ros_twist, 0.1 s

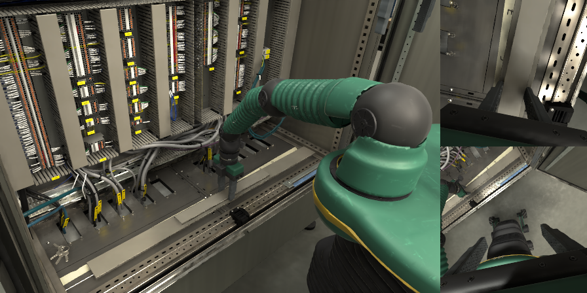R 367 -101 647, 0 0 -100, 0 -100 0, 110. L 589 234 27, 0 0 -100, -93 -36 0, 44. Base. Camera -269 598 812, 79 -30 -53, -33 -94 4

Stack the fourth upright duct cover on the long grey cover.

right_twist: {linear: {x: 0.000, y: 0.000, z: 0.000}, angular: {x: 0.00, y: 0.00, z: 0.00}}
right_gripper: {position: 0.110}
left_twist: {linear: {x: 0.004, y: 0.004, z: 0.000}, angular: {x: 0.00, y: 0.00, z: 0.00}}
left_gripper: {position: 0.059}
cmd_vel: {linear: {x: 0.000, y: 0.000}, angular: {z: 0.00}}
